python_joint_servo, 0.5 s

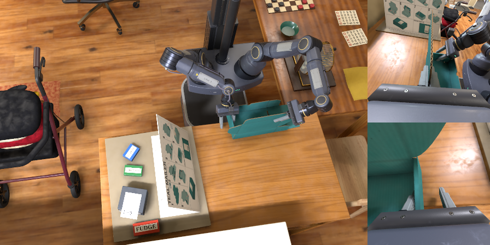R joints 16 29 58 116 -79 60 77, 470 -83 882, 57 -2 -82, 4 -100 5, 51. L joints 11 31 20 61 25 87 -81, 538 120 1053, -1 -82 -57, -100 -4 7, 3. Torso joints 359. Base. Camera 1148 -443 2575, -39 7 -92, 14 99 2
right.servo_j([0.274, 0.498, 1.011, 2.026, -1.370, 1.045, 1.352])
right.gripper.move(0.051)
left.servo_j([0.197, 0.534, 0.342, 1.068, 0.443, 1.518, -1.408])
left.gripper.move(0.003)
torso.move(0.359)
base.move(0.000, 0.000, 0.000)

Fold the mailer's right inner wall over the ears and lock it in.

right.servo_j([0.296, 0.525, 1.002, 2.051, -1.434, 1.038, 1.395])
right.gripper.move(0.050)
left.servo_j([0.195, 0.567, 0.341, 1.044, 0.432, 1.563, -1.409])
left.gripper.move(0.000)
